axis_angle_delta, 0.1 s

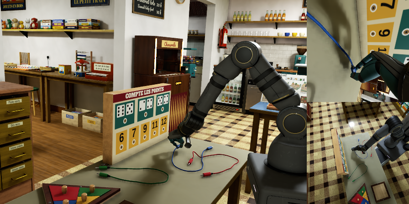R 451 -243 29, -19 -59 -79, 95 -32 0, 2, tips 13 27 104, 13 47 105, 6 37 53. Base. Camera 344 946 457, 18 -96 -19, -98 -20 4

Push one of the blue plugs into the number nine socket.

position: 0.8 0.1 2.1; rotation: 0.02 0.00 1.00 13.3; gripper: 0.0; thumb: 0.2 1.4 -0.4; index: 0.2 -1.3 -0.5; middle: 0.0 0.0 0.1
base: 0.0 0.0 0.0
